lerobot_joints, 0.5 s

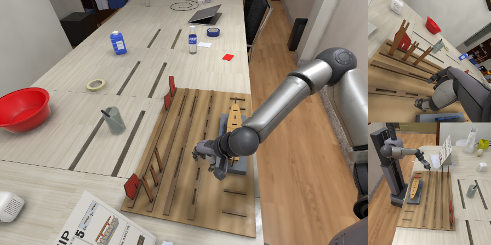R joints 135 47 46 127 -112 -63 101, 475 -119 157, 4 7 -100, 96 -28 1, 30, tips 13 10 105, 13 67 106, 5 37 62, -8 34 55. Torso joints 690. Base. Camera 353 199 711, 34 -60 -73, -89 -45 -5
{"j1.pos": 135.4, "j2.pos": 47.0, "j3.pos": 45.6, "j4.pos": 127.2, "j5.pos": -111.9, "j6.pos": -63.0, "j7.pos": 100.5, "grip.pos": 37, "thumb_x.pos": 12.5, "thumb_y.pos": 9.5, "thumb_z.pos": 104.7, "index_x.pos": 12.8, "index_y.pos": 67.2, "index_z.pos": 105.6, "middle_x.pos": 5.2, "middle_y.pos": 36.8, "middle_z.pos": 62.1, "ring_x.pos": -8.3, "ring_y.pos": 33.9, "ring_z.pos": 55.1, "t1.pos": 690.2, "forward.pos": 0.0, "left.pos": 0.0, "turn_left.pos": 0.0}

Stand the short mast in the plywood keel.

{"j1.pos": 122.1, "j2.pos": 28.1, "j3.pos": 51.8, "j4.pos": 108.9, "j5.pos": -109.9, "j6.pos": -72.3, "j7.pos": 137.1, "grip.pos": 34, "thumb_x.pos": 12.4, "thumb_y.pos": 10.6, "thumb_z.pos": 104.7, "index_x.pos": 13.0, "index_y.pos": 67.0, "index_z.pos": 105.4, "middle_x.pos": 5.2, "middle_y.pos": 36.8, "middle_z.pos": 63.1, "ring_x.pos": -8.3, "ring_y.pos": 33.9, "ring_z.pos": 56.1, "t1.pos": 689.5, "forward.pos": -0.1, "left.pos": -0.2, "turn_left.pos": 0.0}
